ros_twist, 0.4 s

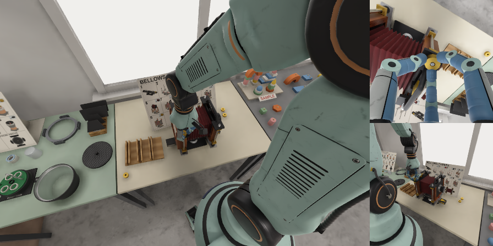R 308 39 255, 0 1 -100, 26 97 1, 19, tips 0 -17 147, 18 8 147, -15 9 146. Base. Camera 33 177 771, 50 -26 -83, -46 -89 0

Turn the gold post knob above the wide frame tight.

twist: {linear: {x: 0.000, y: 0.000, z: 0.001}, angular: {x: -0.01, y: -0.01, z: 1.09}}
gripper: {position: 0.029}
thumb: {thumb_x: 0.000, thumb_y: -0.026, thumb_z: 0.007}
index: {index_x: 0.036, index_y: 0.017, index_z: 0.012}
middle: {middle_x: -0.028, middle_y: 0.016, middle_z: 0.010}
cmd_vel: {linear: {x: 0.000, y: 0.000}, angular: {z: 0.000}}
